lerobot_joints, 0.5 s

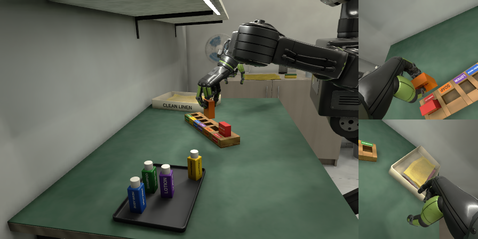R joints 66 69 -47 126 65 -87 49, 443 -286 148, 1 0 -100, 100 1 1, 41, tips 15 8 124, 15 85 125, 6 44 75, -10 40 66, -21 39 59. L joints 109 38 -99 118 71 -101 113, 461 168 146, 1 -1 -100, -80 -60 0, 20, tips 15 -28 124, 23 -63 125, 7 -63 125, -10 -42 56, -22 -42 51. Torso joints 317. Base. Camera 237 1017 382, 36 -88 -32, -93 -36 -5
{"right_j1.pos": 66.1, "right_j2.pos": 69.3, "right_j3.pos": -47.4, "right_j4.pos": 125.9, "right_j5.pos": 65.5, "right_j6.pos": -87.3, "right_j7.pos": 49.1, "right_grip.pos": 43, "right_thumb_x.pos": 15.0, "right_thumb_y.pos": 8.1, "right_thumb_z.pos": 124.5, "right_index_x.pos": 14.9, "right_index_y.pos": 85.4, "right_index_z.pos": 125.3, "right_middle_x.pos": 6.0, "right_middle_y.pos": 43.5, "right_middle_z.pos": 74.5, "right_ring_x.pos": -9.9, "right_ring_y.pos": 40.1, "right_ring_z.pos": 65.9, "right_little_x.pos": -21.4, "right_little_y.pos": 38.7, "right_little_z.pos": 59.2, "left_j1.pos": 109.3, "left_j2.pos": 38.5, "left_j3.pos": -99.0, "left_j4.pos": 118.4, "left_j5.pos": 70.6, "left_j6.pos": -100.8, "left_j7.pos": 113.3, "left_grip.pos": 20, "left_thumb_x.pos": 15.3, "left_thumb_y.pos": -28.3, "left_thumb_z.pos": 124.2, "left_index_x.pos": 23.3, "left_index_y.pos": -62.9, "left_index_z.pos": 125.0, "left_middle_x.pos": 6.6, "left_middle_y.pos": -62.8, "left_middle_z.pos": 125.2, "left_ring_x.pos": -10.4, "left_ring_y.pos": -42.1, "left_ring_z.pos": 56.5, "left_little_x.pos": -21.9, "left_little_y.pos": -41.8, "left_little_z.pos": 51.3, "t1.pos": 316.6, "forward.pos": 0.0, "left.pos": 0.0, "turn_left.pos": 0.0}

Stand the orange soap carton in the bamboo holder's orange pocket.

{"right_j1.pos": 66.1, "right_j2.pos": 69.3, "right_j3.pos": -47.4, "right_j4.pos": 126.0, "right_j5.pos": 65.4, "right_j6.pos": -87.3, "right_j7.pos": 49.2, "right_grip.pos": 43, "right_thumb_x.pos": 14.9, "right_thumb_y.pos": 8.2, "right_thumb_z.pos": 124.5, "right_index_x.pos": 15.0, "right_index_y.pos": 85.1, "right_index_z.pos": 125.2, "right_middle_x.pos": 5.7, "right_middle_y.pos": 43.5, "right_middle_z.pos": 74.0, "right_ring_x.pos": -9.9, "right_ring_y.pos": 40.1, "right_ring_z.pos": 65.5, "right_little_x.pos": -21.1, "right_little_y.pos": 38.8, "right_little_z.pos": 59.2, "left_j1.pos": 109.4, "left_j2.pos": 25.9, "left_j3.pos": -107.3, "left_j4.pos": 116.1, "left_j5.pos": 73.7, "left_j6.pos": -98.4, "left_j7.pos": 130.7, "left_grip.pos": 5, "left_thumb_x.pos": 15.9, "left_thumb_y.pos": -39.1, "left_thumb_z.pos": 121.6, "left_index_x.pos": 22.7, "left_index_y.pos": -57.9, "left_index_z.pos": 123.6, "left_middle_x.pos": 6.4, "left_middle_y.pos": -57.9, "left_middle_z.pos": 123.2, "left_ring_x.pos": -10.6, "left_ring_y.pos": -42.3, "left_ring_z.pos": 56.4, "left_little_x.pos": -21.2, "left_little_y.pos": -41.0, "left_little_z.pos": 51.8, "t1.pos": 317.2, "forward.pos": 0.0, "left.pos": -0.2, "turn_left.pos": 0.0}
